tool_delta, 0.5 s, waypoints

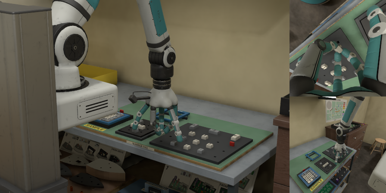R 56 579 1512, 0 100 0, 61 0 79, 15, tips 0 -15 147, 90 -29 145, 10 14 147, -9 13 146, -94 -30 144. Base. Camera 640, 0 29 96, 100 0 0

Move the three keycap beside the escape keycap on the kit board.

R492499520500500500485t500510495i500500500m496492496r503492496l499500500 B500500500
